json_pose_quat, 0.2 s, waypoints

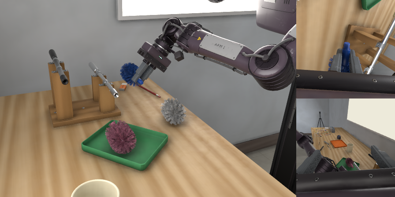R 469 -245 416, 24 97 -7, 96 -22 19, 110. L 549 -99 100, 63 10 -77, 72 30 62, 14. Camera 717 767 431, -21 -89 -41, -97 22 2
{"right": {"position": [0.469, -0.245, 0.416], "rotation": [0.368, -0.529, -0.505, -0.575], "gripper": 0.110}, "left": {"position": [0.549, -0.099, 0.100], "rotation": [0.240, 0.544, 0.769, 0.235], "gripper": 0.014}}

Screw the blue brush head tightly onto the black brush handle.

{"right": {"position": [0.469, -0.244, 0.416], "rotation": [0.367, -0.529, -0.505, -0.575]}, "left": {"position": [0.559, -0.067, 0.136], "rotation": [0.265, 0.411, 0.851, 0.189], "gripper": 0.008}}
